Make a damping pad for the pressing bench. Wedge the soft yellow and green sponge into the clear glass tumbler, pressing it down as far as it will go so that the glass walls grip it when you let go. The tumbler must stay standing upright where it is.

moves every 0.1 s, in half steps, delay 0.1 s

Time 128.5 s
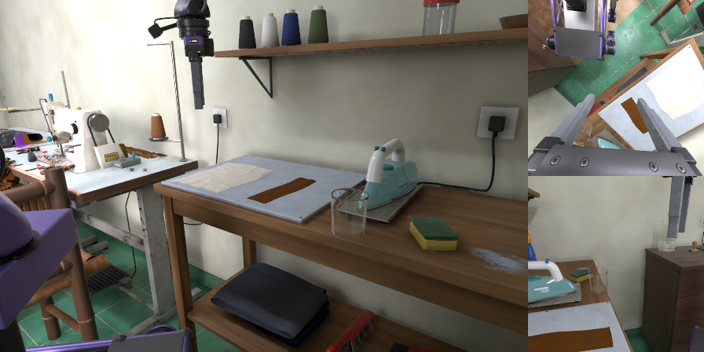C517 R460517455501600501488499599080e400437393

hold
R509502498502498499500
R520508493503496495500
R543516486505490490500
R568524478508486485494
R587530472511482482500
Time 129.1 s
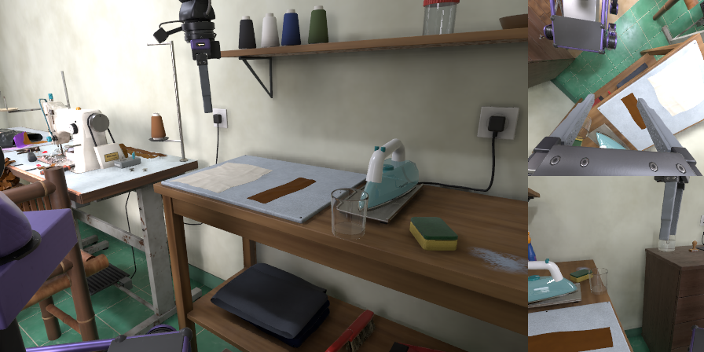C517 R465518453505600503484498599080e400437392

R594532471514480480489
R597532471514478477500
R596530469514480477493
R596532469513480478500
R597532471513480478493
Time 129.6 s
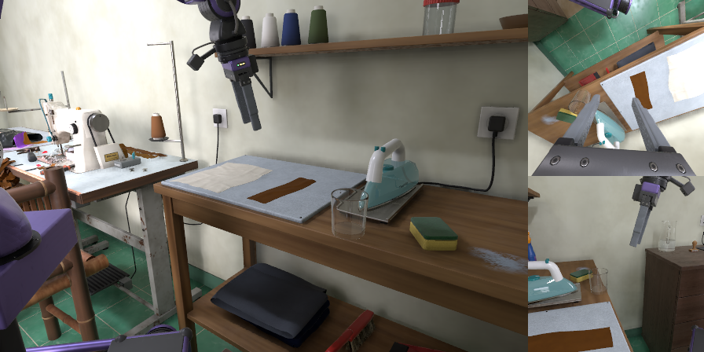C517 R493528445523596518463491592060e406438391

R596532469514480480500
R594532471514480480493
R595534472513480478500
R594534474513480478495
R593536472514482480500
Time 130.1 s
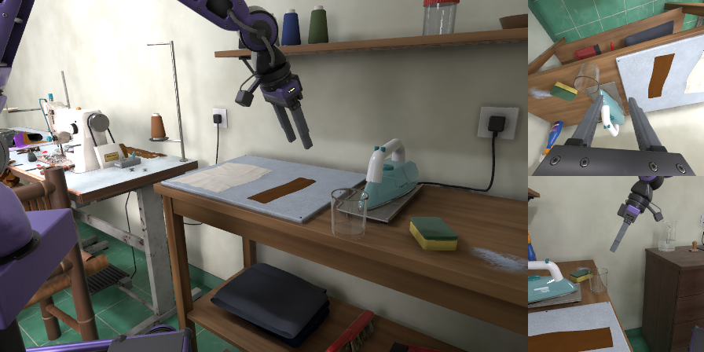C517 R516536437534588533446490584046e420443388

R593536472513484481495
R591536473511484482500
R587536475511484482497
R584538474512486484500
R581538477511486485500
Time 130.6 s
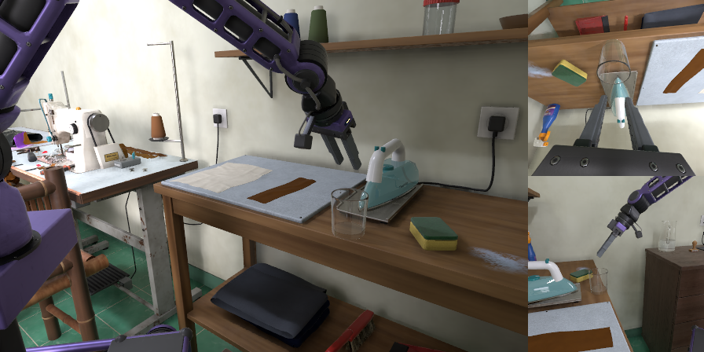C517 R543547429542577549431493572033e441455376

R581540477509488486500
R579542478509488486500
R581544477508488488500
R585546476508490488497
R584546477508490488500
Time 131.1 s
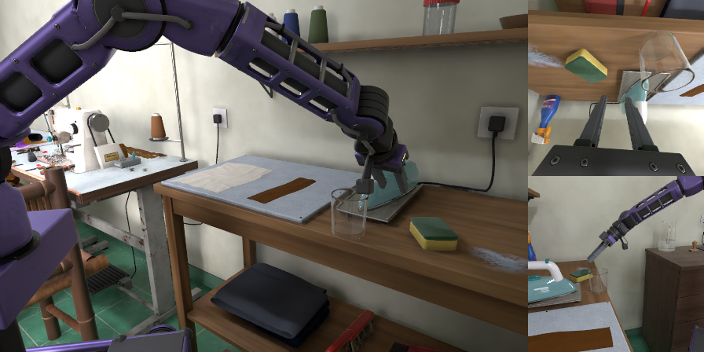C517 R566559422544568559422496562033e459477365

R580546475508490488500
R562536480506492489500
R542526487505494493500
R522512494503498495500
R509506498
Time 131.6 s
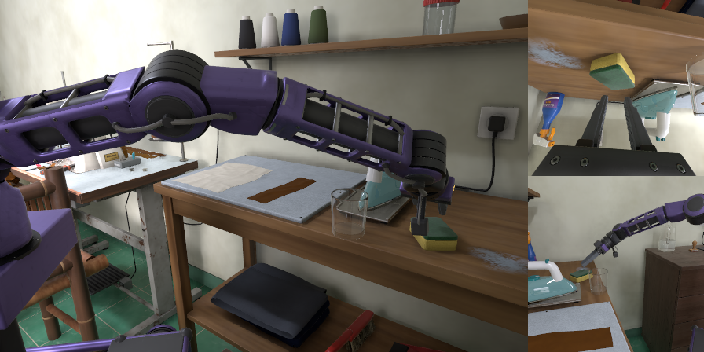C517 R582568417544561566417500555030e470505364

hold
hold
R501500502
R503506503
R505514509498502501500
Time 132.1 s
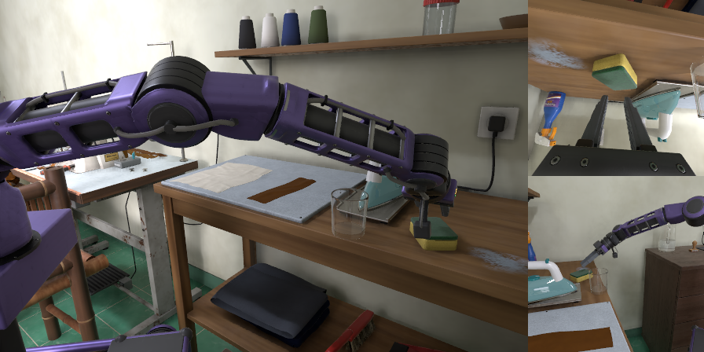C517 R583568417545560566417500556030e470506364

R511522512498504501500
R513530515500506500500
R509536511
R502532506500504500500
R493520501500514500500
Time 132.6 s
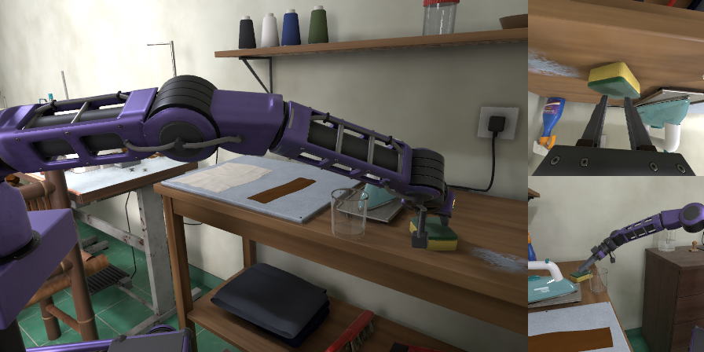C517 R585576420547560565419500559030e472512368

R484508500500526500500
R476504497500532500500e483424483
R475504498498532501500e480434486
R473504497498530501500e482450486
R476504497500526503500
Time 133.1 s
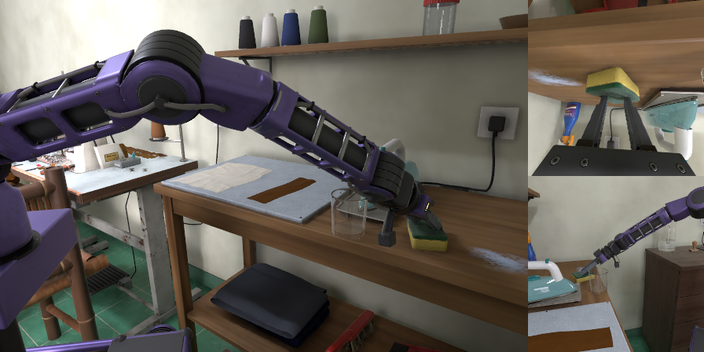C517 R581577420560560553434500575030e468499363

R482504497500520503500
R487504498498512501500
R492504499498506501500
hold
hold
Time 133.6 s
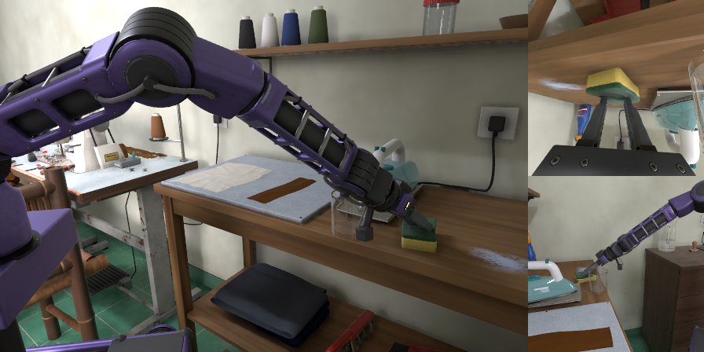C517 R577577419568560542447501585030e466493361

hold
R498498501
R498490501
R499480498501494502500
R498476494502488499500
R495486483502476499500
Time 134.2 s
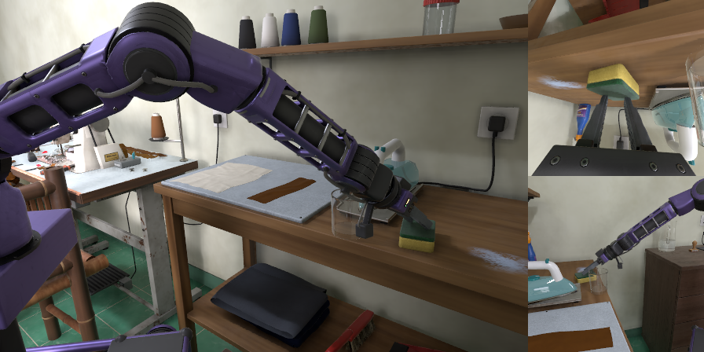C517 R577575419567560543446500584030e466491362

R490498474502462499512
R488506468504454499500
R485508468504452499516
R486510469503456497500
R488510474503462497526
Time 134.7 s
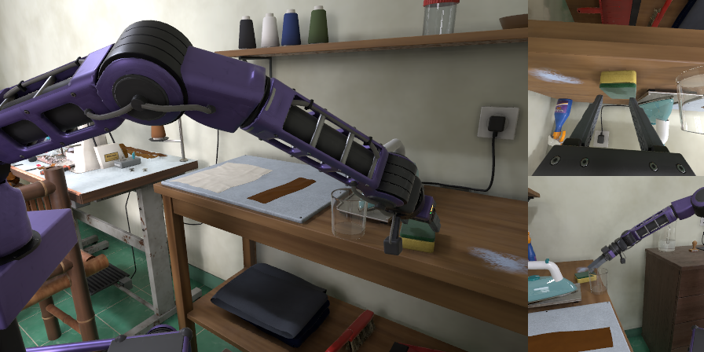C517 R575574412549559565421499561054e466499353

R490508480502472499500
R494504487500482500500
R496500495
R499502498501498502500
hold
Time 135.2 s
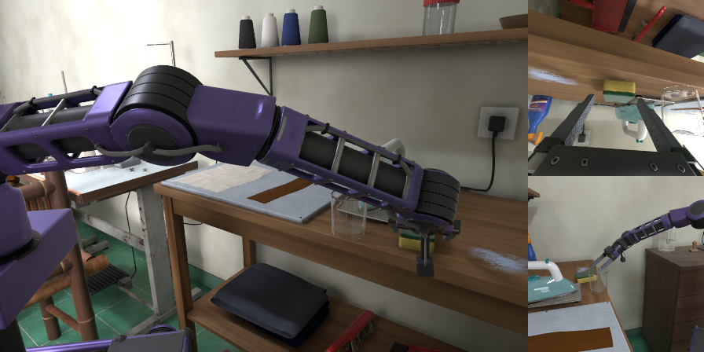C517 R572576408533558574409500541080e469509353

hold
R500504506500500497500
R502508511500502497500
R503516519
R506522522499502498500
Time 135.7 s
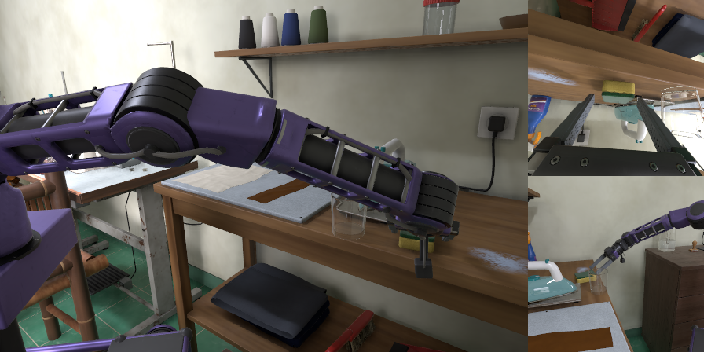C517 R572577408534557575409500541080e469510353

R508524522
R509522519500502500500
R506518513
R504512507
hold
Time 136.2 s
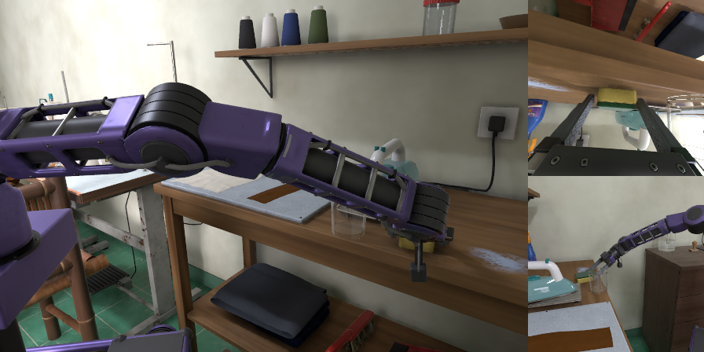C517 R574582414535557574410500543080e470515357

hold
R500500500500500500472
hold
hold
hold
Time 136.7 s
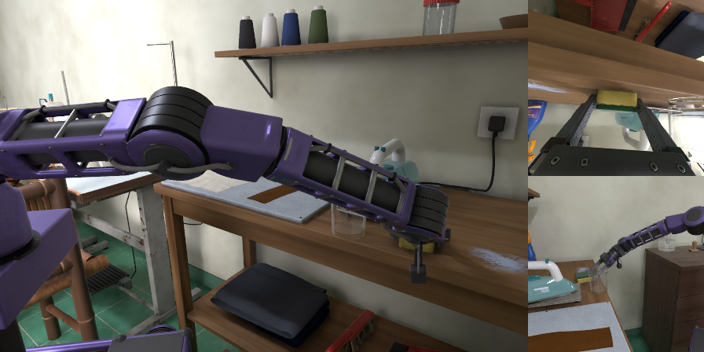C517 R574583414535557574410500543064e471515357

hold
hold
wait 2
R500484500
R500466500497498500500
R497438500486488493500
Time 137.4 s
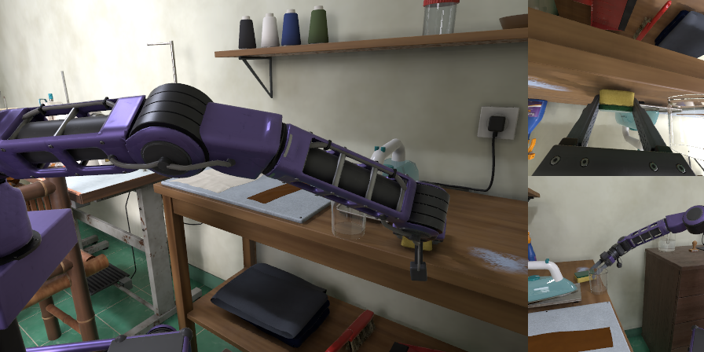C517 R574581414535557574409501542053e470514357

R491420502474476488500
R489404502466466485500
R490402501459460483500
R490404501459460483500
R489412502461462483500
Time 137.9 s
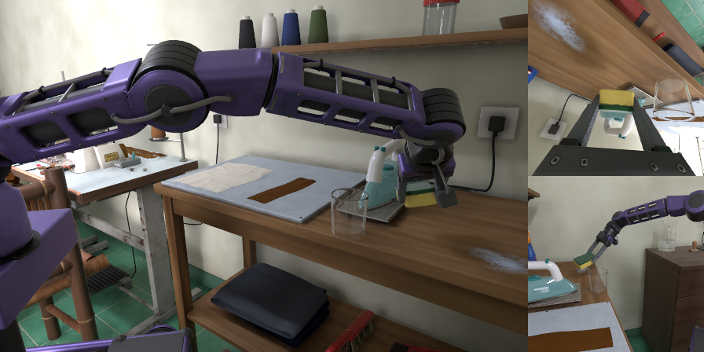C517 R572557414525574563403521513053e469502365

R486428502463464485500
R483444505463466485500
R478458508461464483500
R474466512460460482500
R469476516457460482500
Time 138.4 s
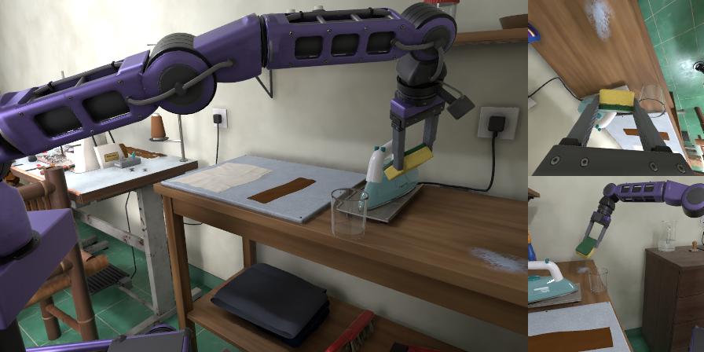C517 R567540416520589541411533470053e469498379

R465486518457460482500
R462494520457458482500
R462500520456458480500
R460506524456458480500
R457508524457458482500
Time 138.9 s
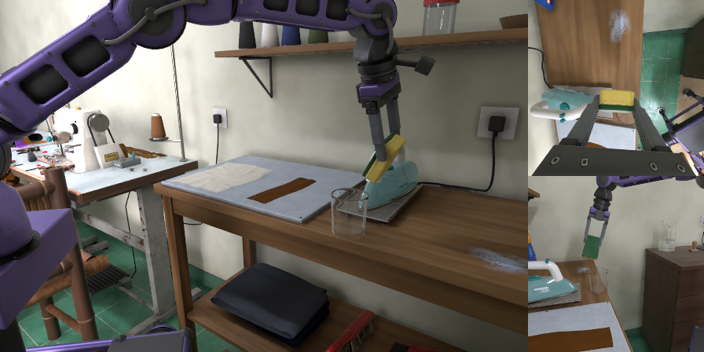C517 R558538421527596511437526427053e458476387

R459510526457458482500
R459508526456460480500
R461508526457462482500
R464506523461464483500
R473506518471472488500
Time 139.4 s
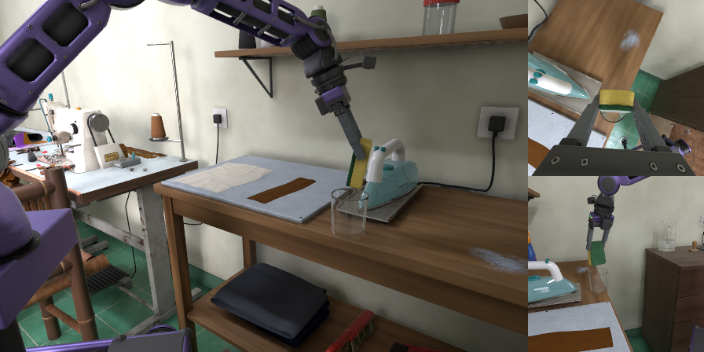C517 R547540428544589487473499404053e444462397

R482502513482482492500
R492502507490492495500
R497500503
hold
hold
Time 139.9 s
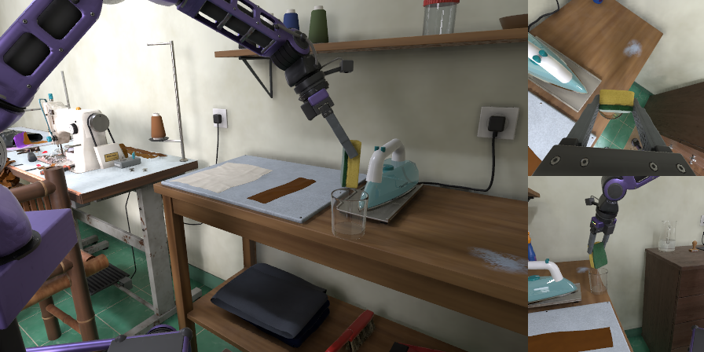C517 R543541430551584481484488402053e439458402

R502502499504500499500
R502506499510500496500
R502512496515502492500
R500520497516500491500
R500530497510500494500
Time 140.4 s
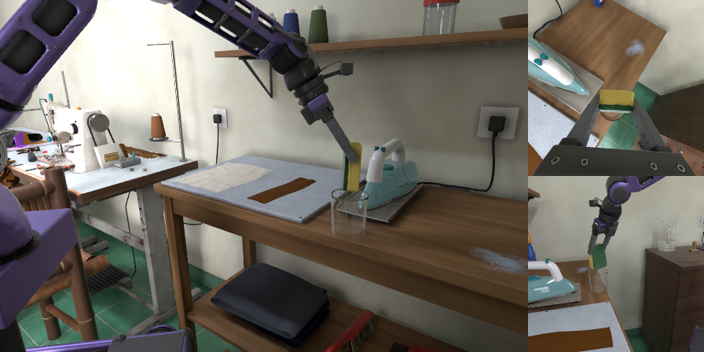C517 R544543430554583488483497402053e438457400

R500540500
R500546503
R500544500
R499544498
R498540501
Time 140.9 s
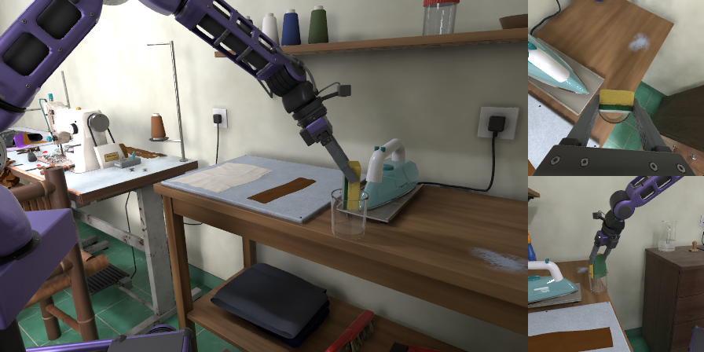C517 R544554430556582490483500401053e439459401

R500528500
R500520500500500500522
hold
hold
hold
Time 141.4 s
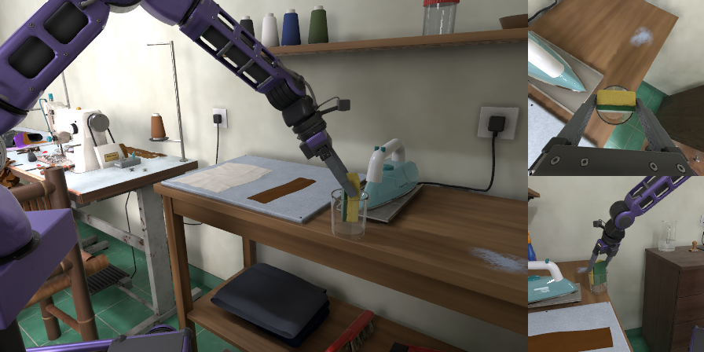C517 R544560429556582490483500401075e441461403

hold
hold
R500490500
R500476500501500502500
R500456500501500504500
R500446500500500506500
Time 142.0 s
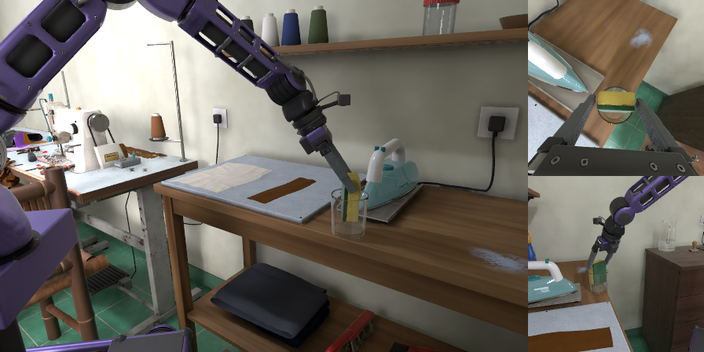C517 R543556430555583491483501401075e441460402

R501460502501500507500
R501480502502500509487
R500494500501500510500
R500498500502500509465
R500512500
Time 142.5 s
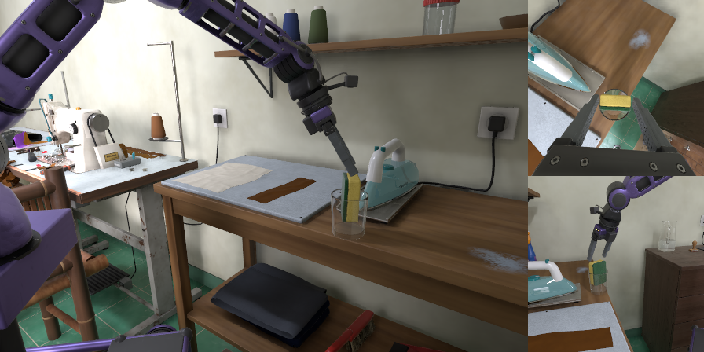C517 R543549430549587491483500401055e441459398

R500526497500500503474
R500536500
R500536500
R500536500
R500536500
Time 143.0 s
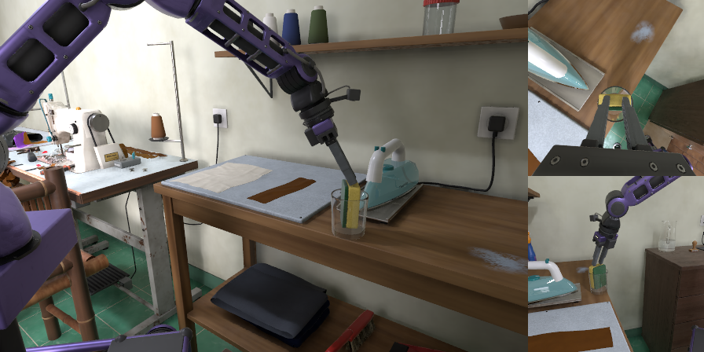C517 R544556430547588492483500401022e444462398

R500536500
R500532500
R500530500
R498524501
R498516501
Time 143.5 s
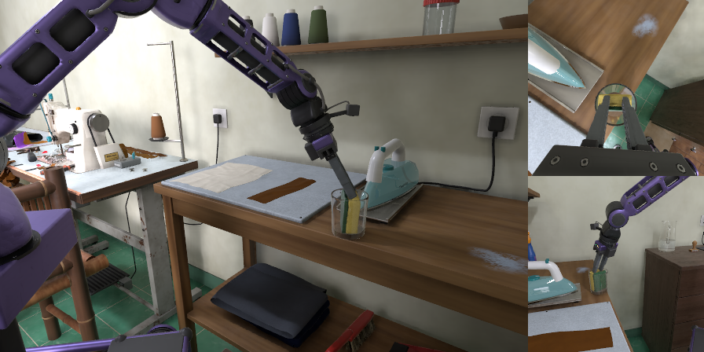C517 R544563430548588492483500401022e446464400

hold
hold
hold
R500500500
R500486500
R498466501
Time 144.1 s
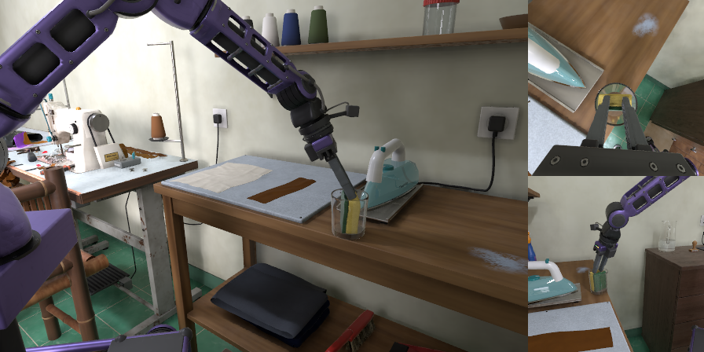C517 R544563430547588492483500401022e446465400

R496452501
R486444502e472472495
R474442504500500500509
R463448509
R458452507500500500522
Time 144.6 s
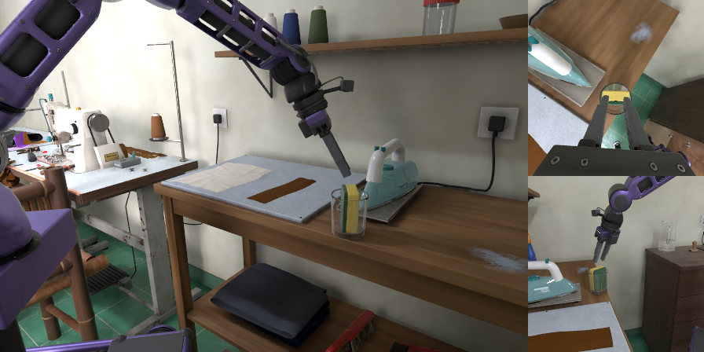C517 R539550430547588492483500401031e440458398

R458456507
R460460506500500500535
R470470505
R481480503
R491492502
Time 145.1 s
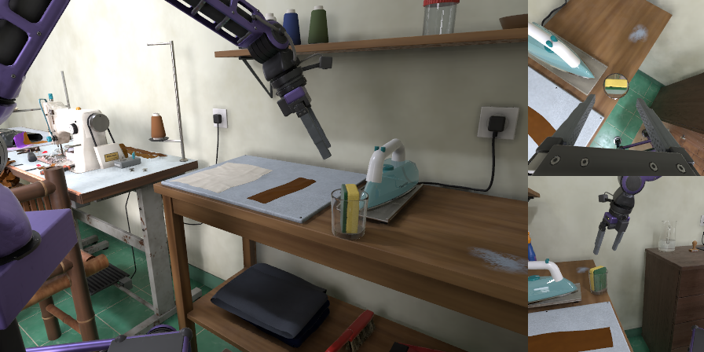C517 R530539432548588492483500401080e430450396

hold
hold
hold
hold
hold
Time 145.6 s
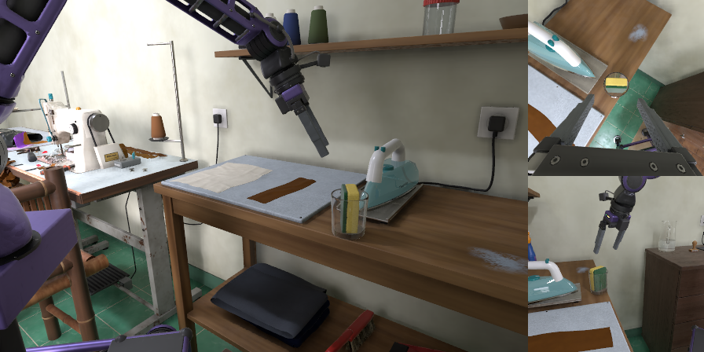C517 R529539432548588492483500401080e429450396

hold
hold
hold
hold
hold
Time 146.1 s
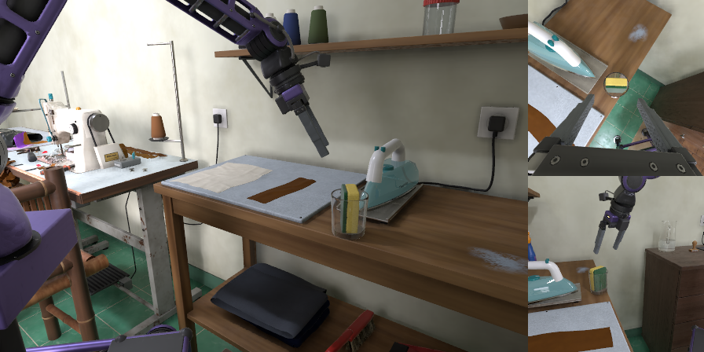C517 R529539432547588492483500401080e429450396

done
